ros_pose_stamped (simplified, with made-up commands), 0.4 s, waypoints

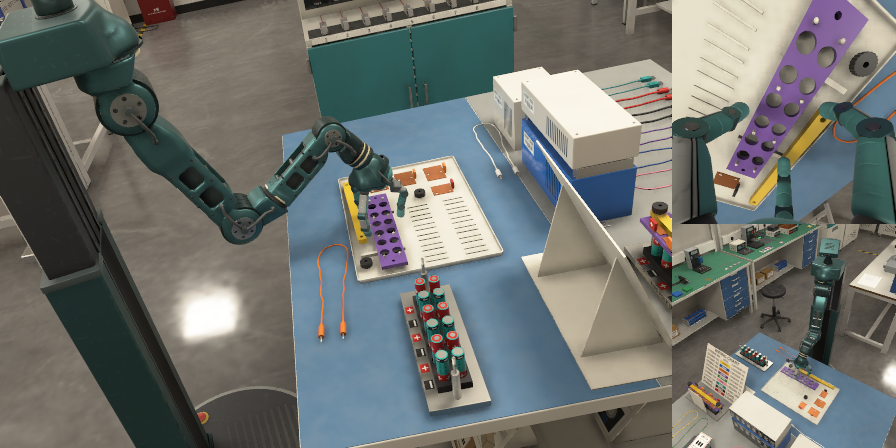R 510 17 55, 0 0 -100, -98 20 0, 92, tips 0 -54 153, 47 27 153, -47 27 153. Base. Camera 202 -1139 880, 15 81 -57, 94 -29 -18
pose: {position: {x: 0.5105, y: 0.0167, z: 0.0554}, orientation: {x: 0.631, y: -0.775, z: -0.002, w: 0.000}}
gripper: {position: 0.0924}
thumb: {thumb_x: 0.0000, thumb_y: -0.0544, thumb_z: 0.1527}
index: {index_x: 0.0473, index_y: 0.0273, index_z: 0.1527}
middle: {middle_x: -0.0472, middle_y: 0.0272, middle_z: 0.1530}
base: {forward: 0.0000, left: 0.0000, turn_left: 0.000}

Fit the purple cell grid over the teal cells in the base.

pose: {position: {x: 0.5106, y: 0.0168, z: 0.0220}, orientation: {x: 0.631, y: -0.776, z: 0.002, w: 0.001}}
gripper: {position: 0.0929}
thumb: {thumb_x: 0.0000, thumb_y: -0.0546, thumb_z: 0.1527}
index: {index_x: 0.0477, index_y: 0.0273, index_z: 0.1527}
middle: {middle_x: -0.0475, middle_y: 0.0272, middle_z: 0.1530}
